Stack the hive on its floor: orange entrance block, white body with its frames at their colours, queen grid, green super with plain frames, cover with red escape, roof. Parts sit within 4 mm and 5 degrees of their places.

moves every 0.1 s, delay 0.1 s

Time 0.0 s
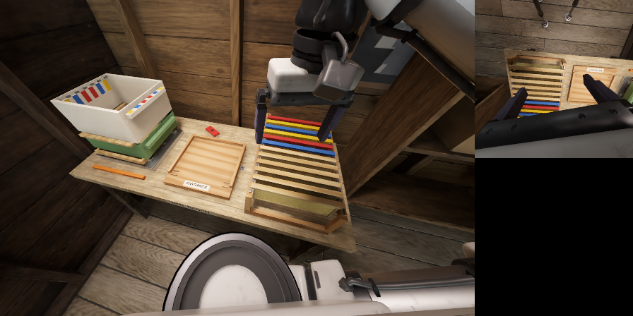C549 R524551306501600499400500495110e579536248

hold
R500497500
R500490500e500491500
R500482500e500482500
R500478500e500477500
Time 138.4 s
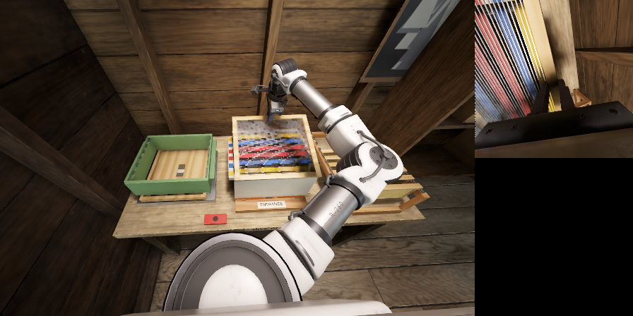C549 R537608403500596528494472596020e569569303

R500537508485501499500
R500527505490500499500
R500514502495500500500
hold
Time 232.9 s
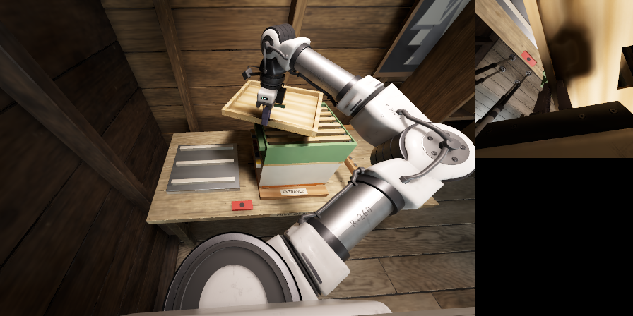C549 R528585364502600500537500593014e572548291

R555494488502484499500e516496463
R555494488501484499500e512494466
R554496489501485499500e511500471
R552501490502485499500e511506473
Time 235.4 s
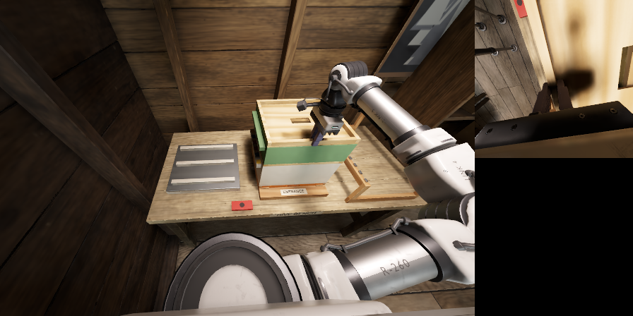C549 R570601355501600501494499600022e585558266

hold
hold
R500493500
R500480500
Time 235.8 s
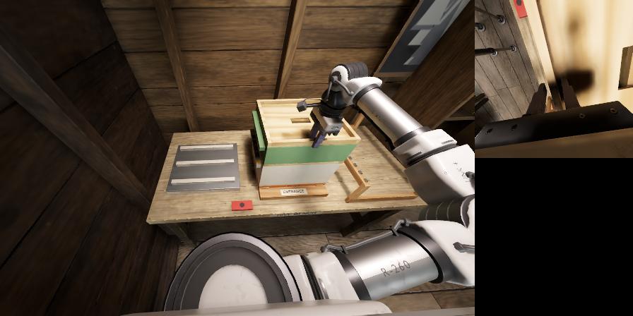C549 R570601354501600502494498600030e585559265

R496466499
R490459496
R479462491499500500506
R467474487
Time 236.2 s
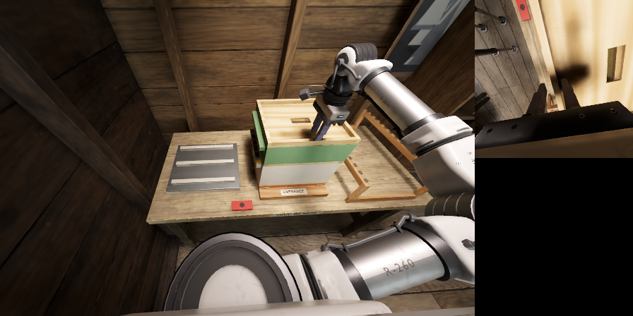C549 R568589354501600502495498600030e583553266

R457488483500500500517
R451498480500500500500
R448505479499500500510
R447509479
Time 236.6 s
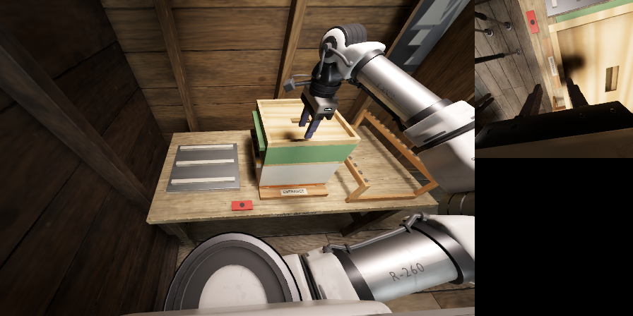C549 R551582347501600502495498600047e582548265

R448513479499500500510
R449518479e497495505
R452524480
R455530482
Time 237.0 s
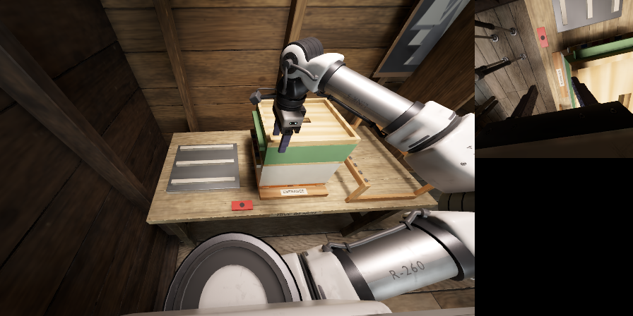C549 R530588339502600501495499600066e581546266

R460537485
R466544487
R473548489
R480552492
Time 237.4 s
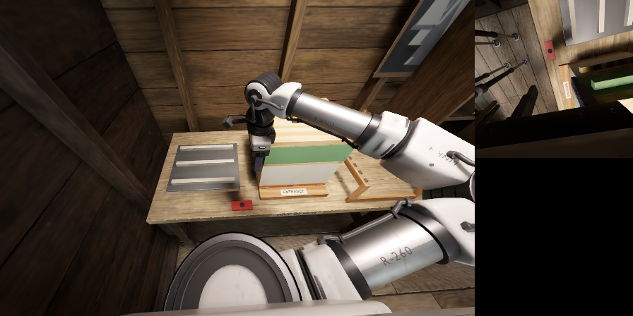C549 R513603332501600500495500600066e580548272

R486554494
R491556497
R496556498
R499556500
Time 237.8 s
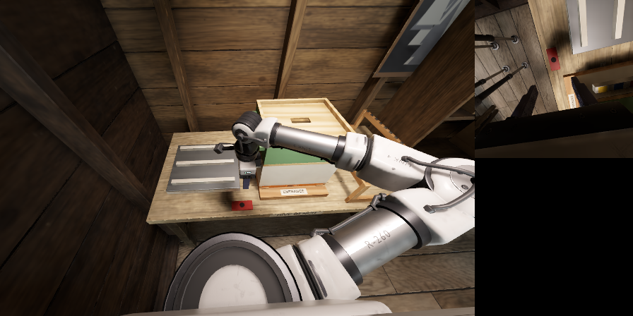C549 R507625329501600500495500600066e580556278

R500557500
R500557500
R499556500
R500556500500500500500
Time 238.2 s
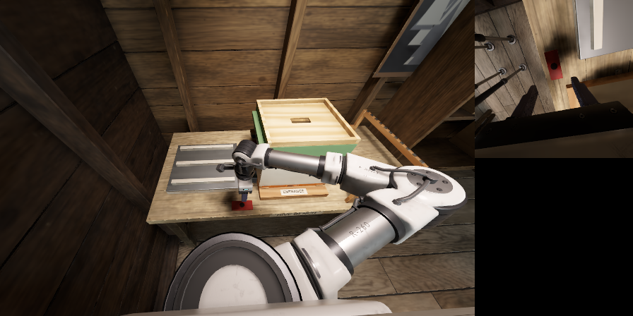C549 R507649329501600500494500600066e581567283

R500550500
R500540500e498528504
R500525500
hold
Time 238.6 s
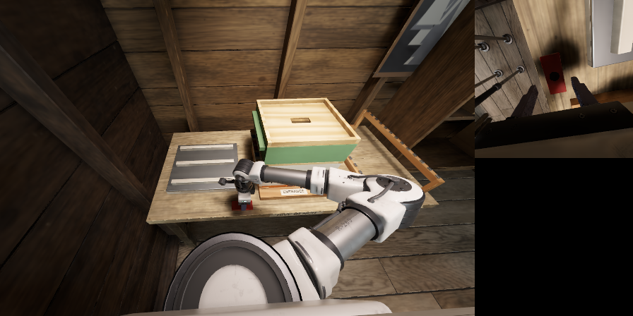C549 R507670329501600500494500600066e579579287

hold
R500500500
R500500500
hold
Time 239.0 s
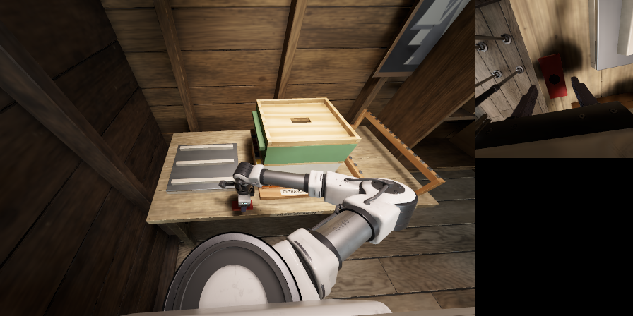C549 R507672329501600500494500600066e579581287

hold
R500499501
hold
hold
hold
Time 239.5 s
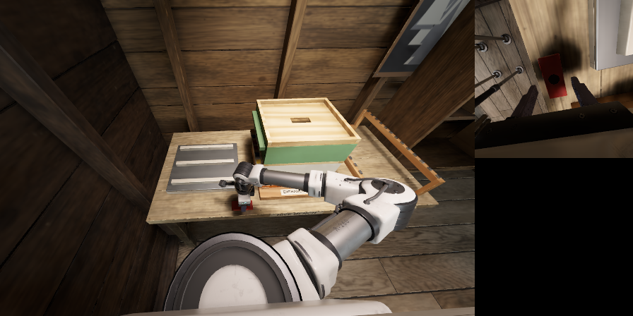C549 R507672329501600500494500600066e579581287

R499509500
R498518501
R498522501
R499519501
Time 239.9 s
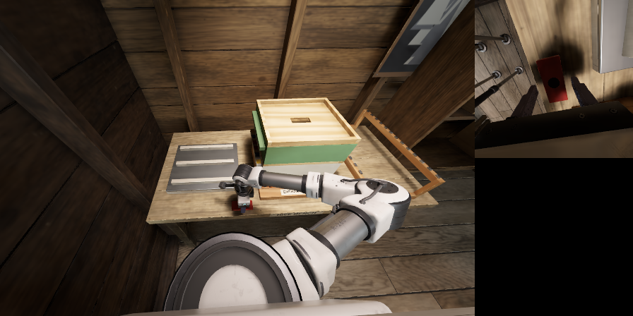C549 R506677329501600500494500600066e579583288

R500511500
R500504500
hold
R500500500500500500460
R500500500500500500460
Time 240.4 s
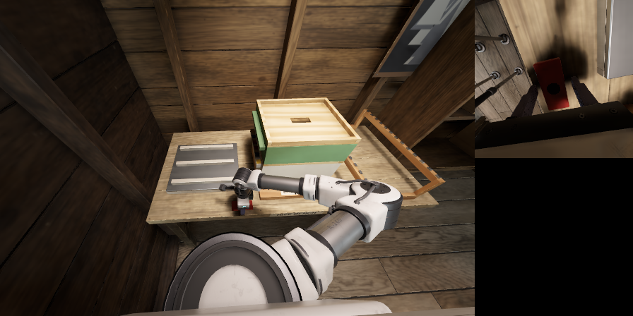C549 R506681329501600500494500600066e578586289

R500500500500500500460
R500500500500500500460
R500500500500500500460
R500500500500500500490
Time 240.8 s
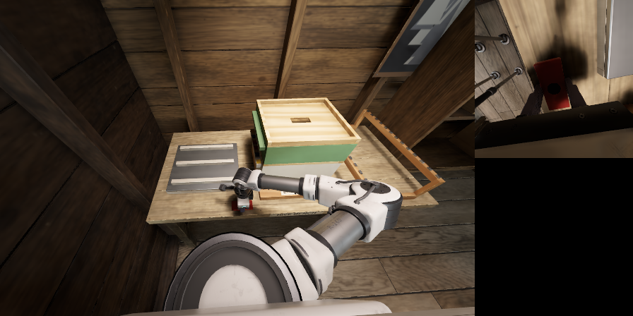C549 R506681329501600500494500600043e578586289

R500500500500500500490
R500500500500500500490
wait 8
R500486500
R500471500
R500455500
R500447500
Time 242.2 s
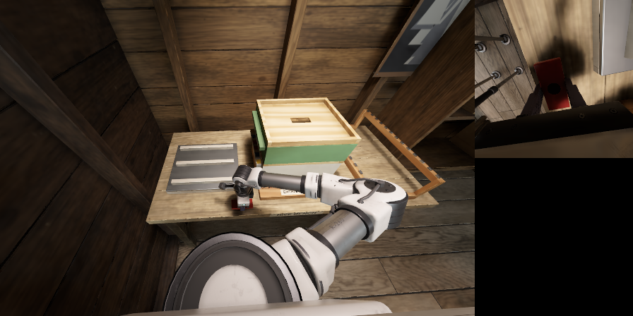C549 R506675329501600500494500600043e579583288

R500442500e504468491
R501442500
R500441500
R500441500
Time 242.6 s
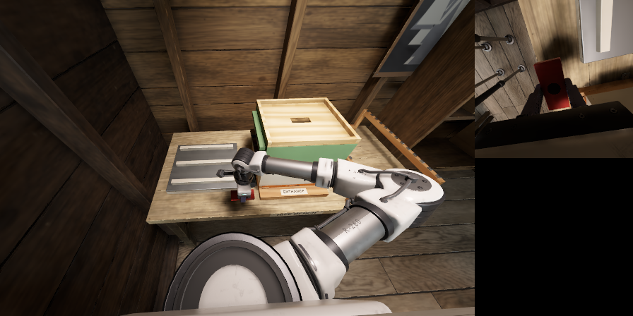C549 R506652330501600500494500600043e580569285

R500441500
R501442500
R502442501
R504442504
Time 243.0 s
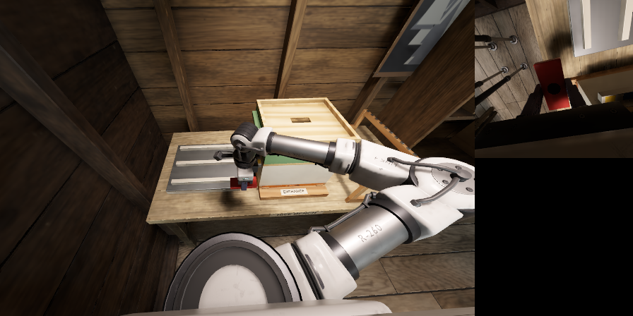C549 R506628330501600500494500600043e580556280

R507442508
R511444511
R517447516
R522451522
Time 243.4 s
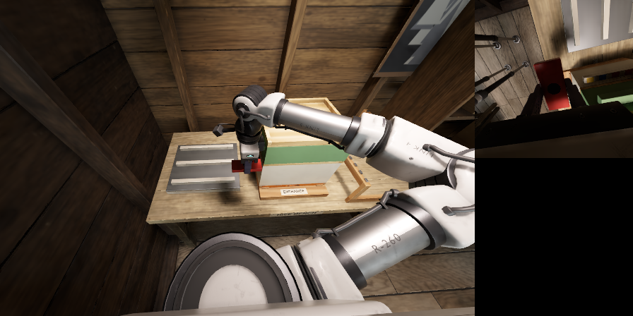C549 R508604333501600500494500600043e579546275

R528456527
R532462531
R536469534
R538475537
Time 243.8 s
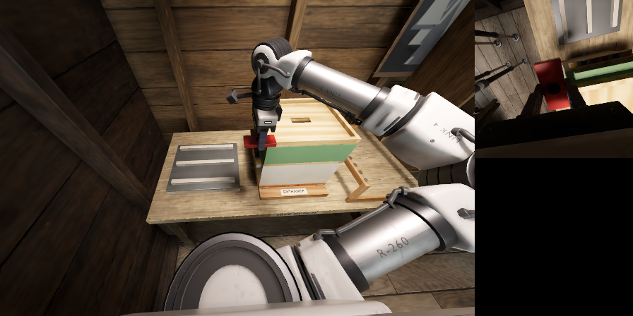C549 R519585343501600500495500600043e577542275

R540482538
R541486540500500500500
R542490541
R542492541
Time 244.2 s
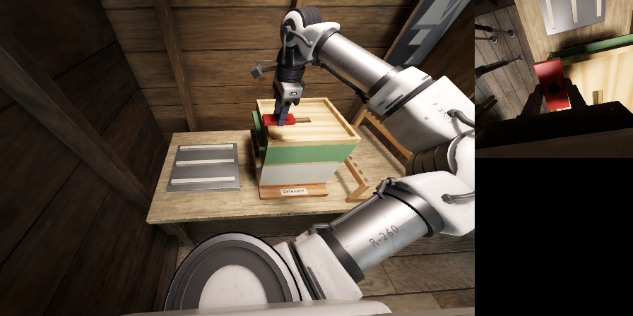C549 R536576359501600500495500600043e575541280

R541492540
R541492541
R541494540
R540498539
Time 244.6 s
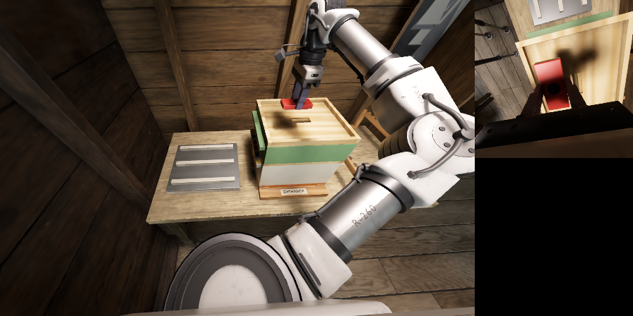C549 R553572375500600500495500600043e569542291

R533509532
R525521524
R515529515
R508529508
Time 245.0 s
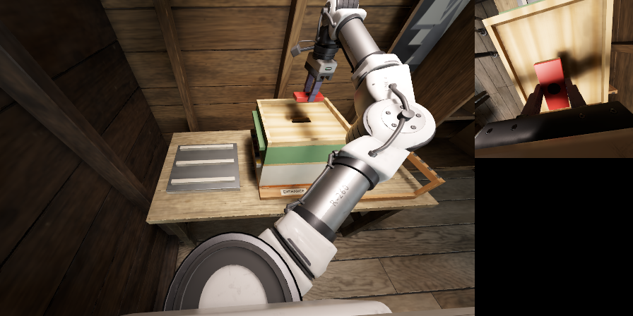C549 R567574388501600500495500600043e563545302

R502518503
hold
R500500500
R500500500
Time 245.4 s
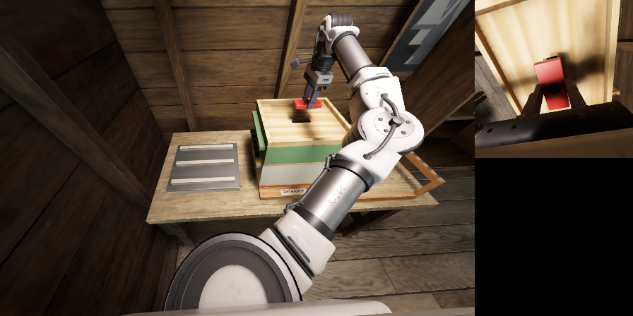C549 R569582390502600500495500600043e564548303

R500503500
R499515500
R500528500
R500534500
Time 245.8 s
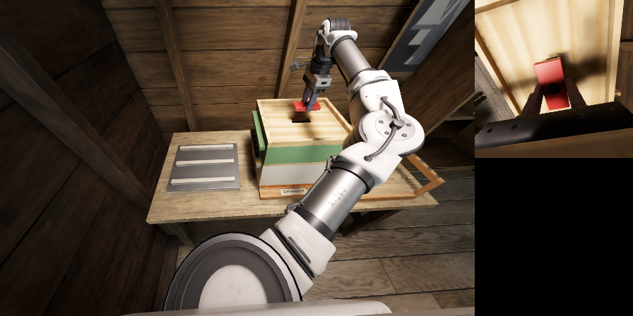C549 R569586390502600500495500600043e565550302

R500531500
R499518500
hold
R500500500
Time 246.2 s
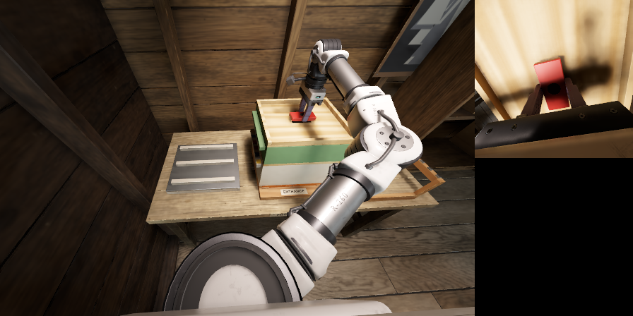C549 R569596390502600500494500600043e568555301

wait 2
R500500499
R500501499
R500506499
R500510500
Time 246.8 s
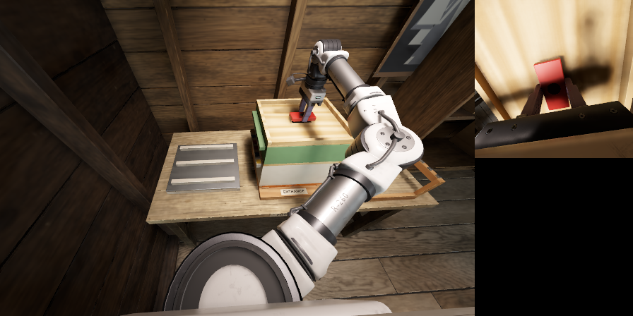C549 R569596390502600500494500600043e568555300

R500508500
hold
hold
R500501500500500500517
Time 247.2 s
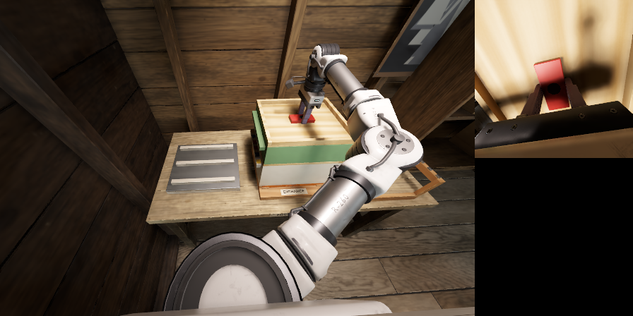C549 R569599390502600500494500600043e569557300

hold
hold
hold
hold
hold
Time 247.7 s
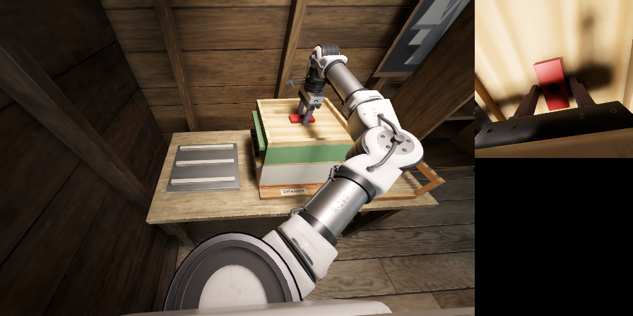C549 R569599390502600500495500600060e569557300

R500497500
R500486500
R499471500
R495457500
R489450500500500499500
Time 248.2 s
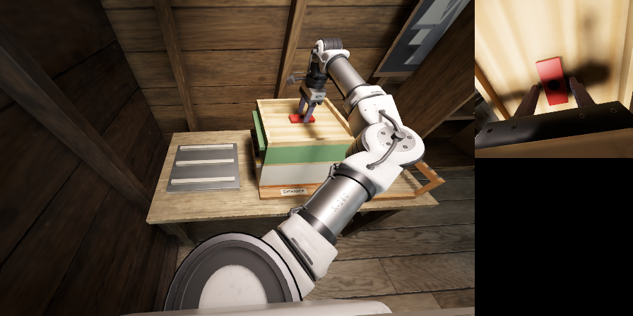C549 R568594390502600500495500600060e567554301

R479456500
R470469500500500498500
R459487500500500497500
R451500500500500497497
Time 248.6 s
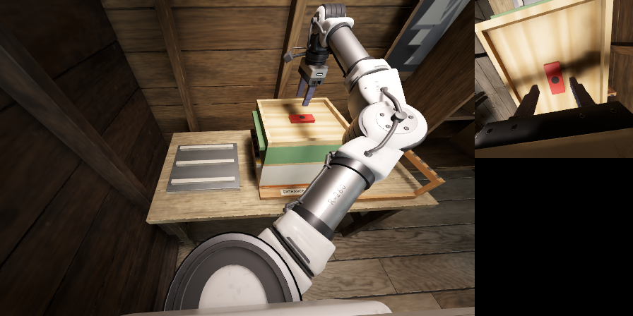C549 R561576390503600501495499600060e562545303

R448512499500500497500
R447519499500500498500
R447524499500500498497
R448525500500501498495
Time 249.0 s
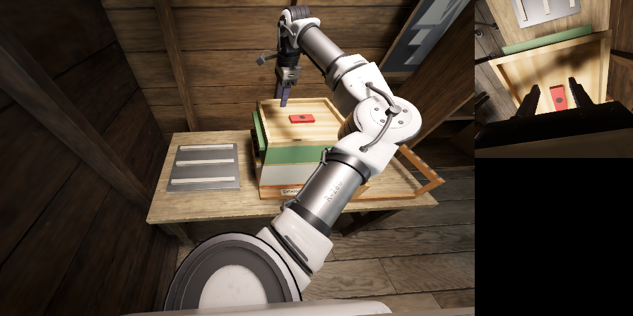C549 R540580390508600501495499600057e560544305

R448525500500501498500
R448524499500500497500
R447524499
R448524500500500498496
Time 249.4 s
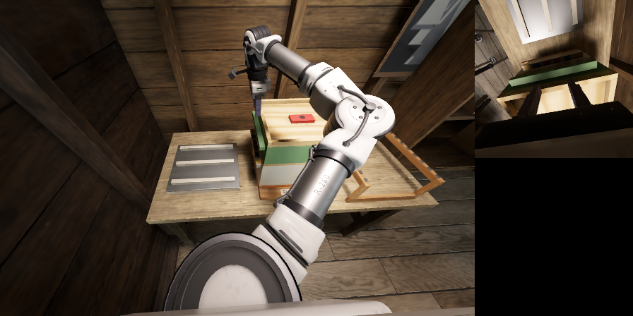C549 R518590390511599501495499600052e555547311

R448524500500500497500
R448524500500500497500
R448524499501500497500
R448524499501500498496
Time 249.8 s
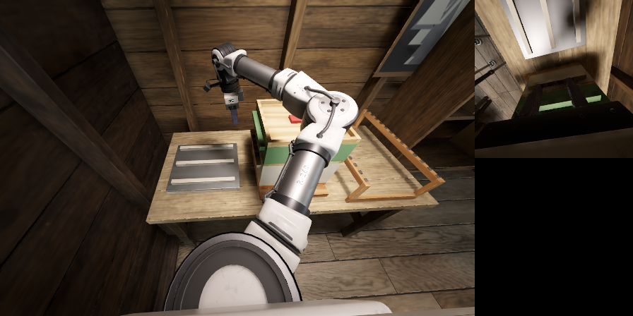C549 R496600390515599501495500600048e545550320

R447524499500500498500
R448524500500500497500
R448525500500500497500
R449525499500500498500
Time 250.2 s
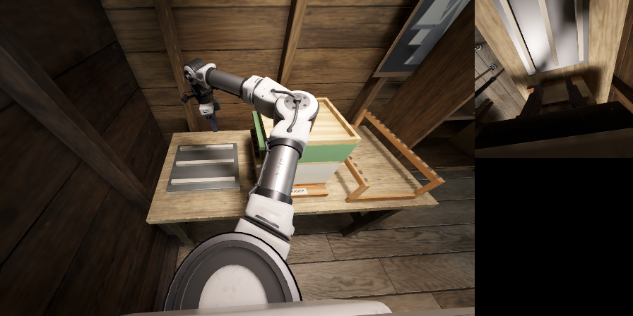C549 R474610390519598502495499600044e531554328

R451529499500500498500
R454533500501500498500
R458539500501500498500
R462543500501500498500
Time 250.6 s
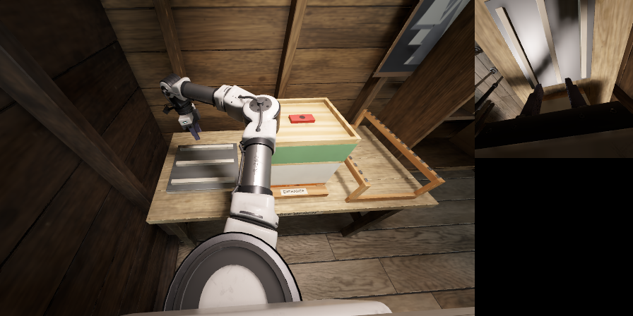C549 R454622390523597502495499600044e513560335

R468547499500500498500
R474551499
R482554500
R487554500501500500500
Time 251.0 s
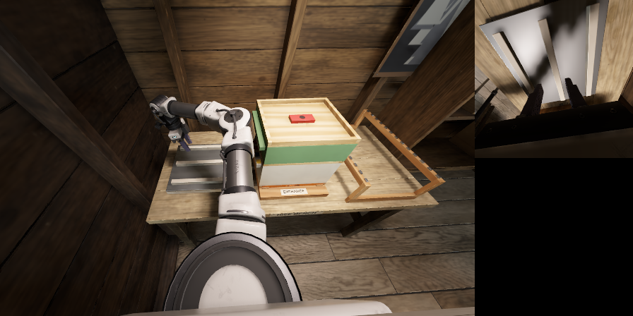C549 R440641390525597502495499600044e499571337

R493545500
R497534500
R499518500
R500506500
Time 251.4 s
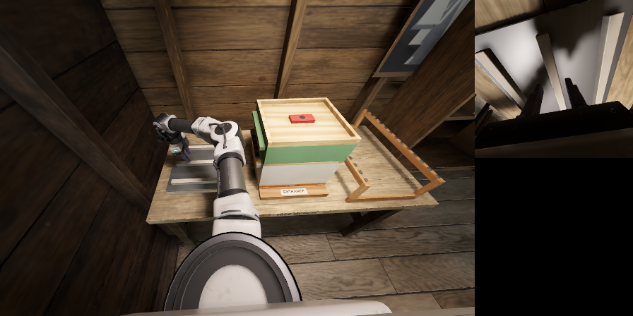C549 R437660390526597503495498600044e493581337

hold
hold
R510501501
R521503501
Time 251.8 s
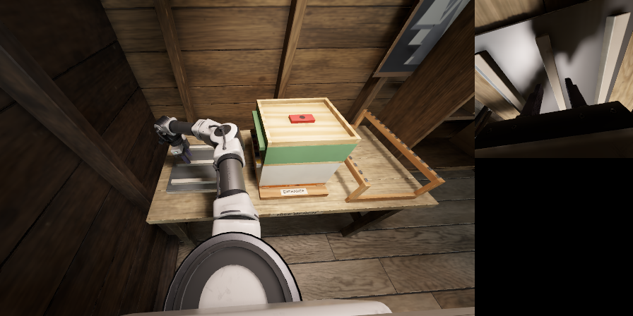C549 R437662390525597503495498600044e493582337

R533505502
R538506502
R535511502
R528517501
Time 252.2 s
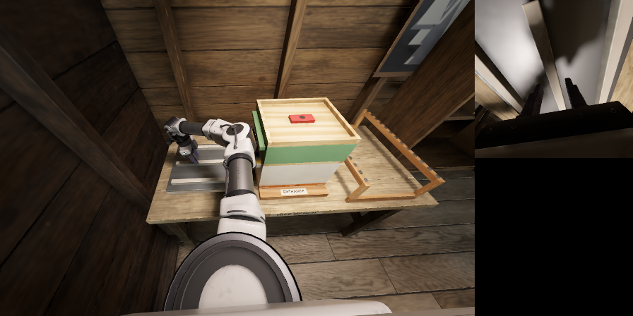C549 R448664390525597503495498600044e503581337

R517520501499499499500
R508519500
R502512500500500500500
hold
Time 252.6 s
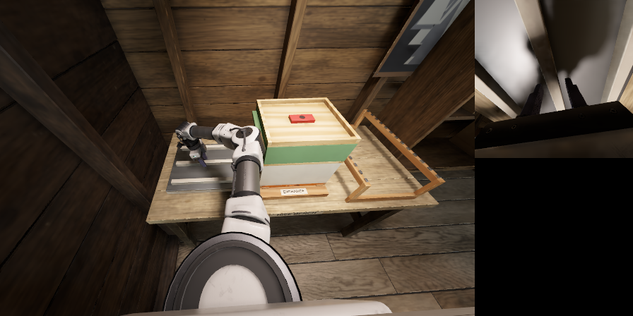C549 R457671391526597502494499600044e508585336

hold
R499500500500500500460
R499500500500500500460
R500500500500500500460
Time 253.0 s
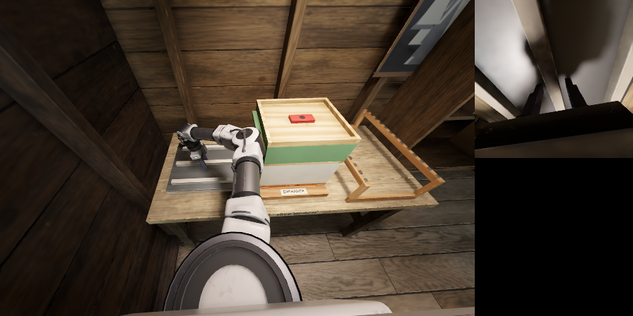C549 R457672391526597503495499600044e508585336

hold
R500500500500500500462
hold
hold
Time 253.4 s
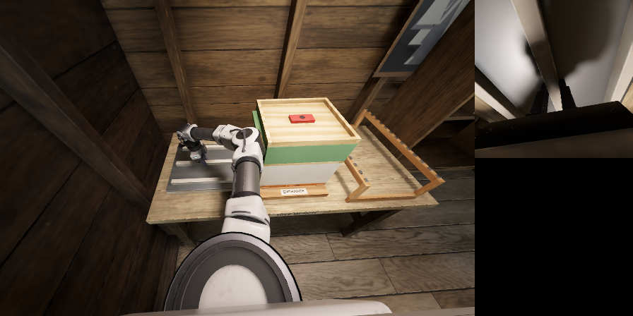C549 R457672391526597503495499600022e508585336

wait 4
R500486500
R500470500
R500451501
R499438500
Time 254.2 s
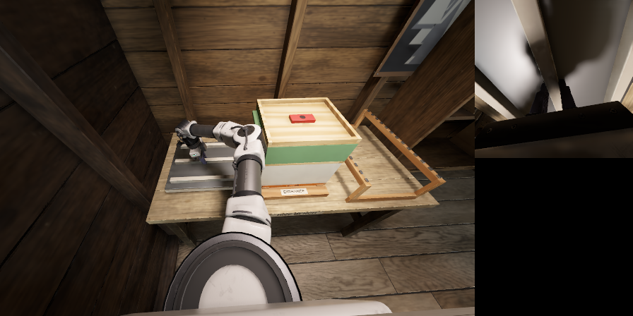C549 R457666390526597502495499600022e510582336

R500434501
R500438501
R500450500
R500462500
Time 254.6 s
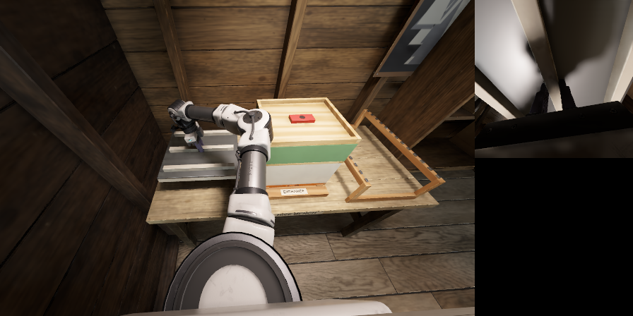C549 R457642390526597502495499600022e513570336

R500478500
hold
hold
hold
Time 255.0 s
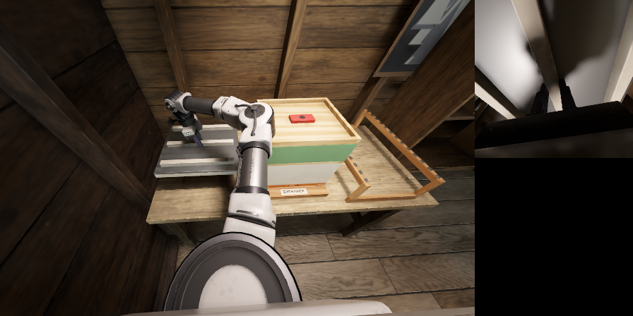C549 R457635390526597502495499600022e513565335

R499483500
R499467500
R499451500e502481496
R501444499e501479496
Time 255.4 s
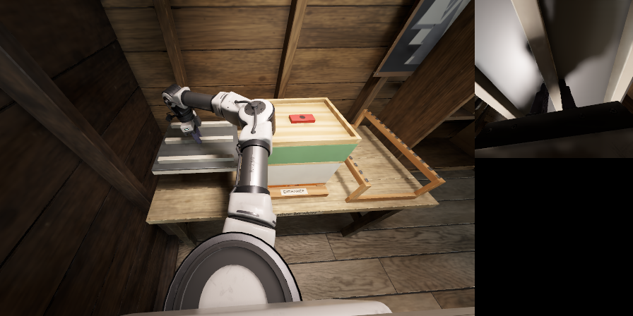C549 R456627390526597502495499600022e513562335

R503440499e500473494
R506440500e500471493
R511441500e503472491
R518443500e507473490
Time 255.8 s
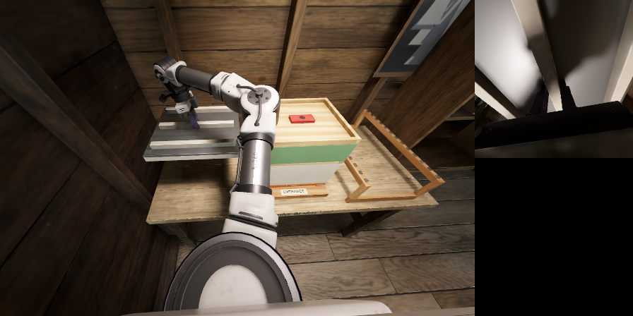C549 R458604390526597502495499600022e513553333

R526447500e513474488
R534451500e518476487
R541458500e523480485
R547465500e527484484
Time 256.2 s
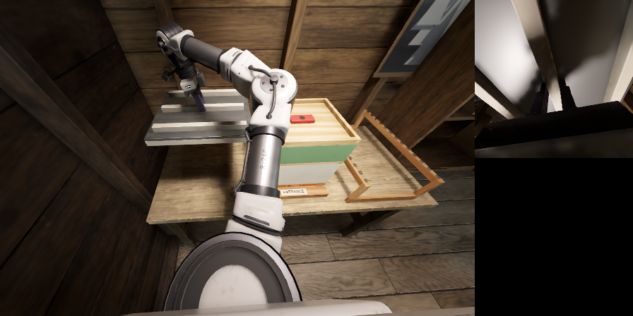C549 R470584390525597502495499600022e519542328

R552474500e530488484
R554480500e532491483
R556487500e532494482
R556490499e531496482
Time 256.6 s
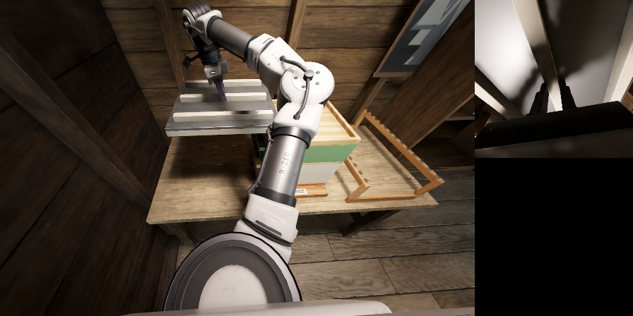C549 R491575390526597502495499600022e531537321

R557493499e530498482
R557493500e527498482
R557494500e525499482
R557494500e522500483
